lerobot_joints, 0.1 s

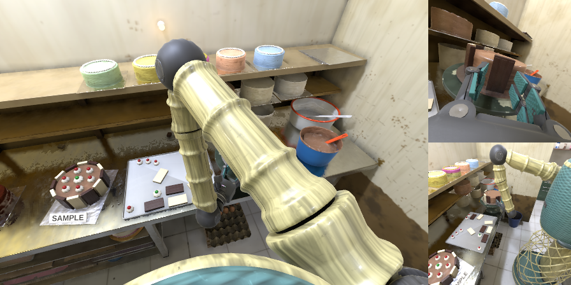R joints 110 -13 9 130 67 103 18, 569 -277 1018, 66 -75 2, -75 -66 0, 54. Torso joints 787. Base. Camera 129 -27 1640, 69 -24 -69, -32 -95 0
{"j1.pos": 110.1, "j2.pos": -13.4, "j3.pos": 8.7, "j4.pos": 130.4, "j5.pos": 67.4, "j6.pos": 103.2, "j7.pos": 17.9, "grip.pos": 48, "t1.pos": 786.9, "forward.pos": 0.0, "left.pos": 0.0, "turn_left.pos": 0.0}

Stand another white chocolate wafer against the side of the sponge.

{"j1.pos": 112.6, "j2.pos": -11.5, "j3.pos": 13.5, "j4.pos": 129.3, "j5.pos": 72.4, "j6.pos": 100.5, "j7.pos": 14.6, "grip.pos": 48, "t1.pos": 786.9, "forward.pos": 0.1, "left.pos": 0.0, "turn_left.pos": 0.0}
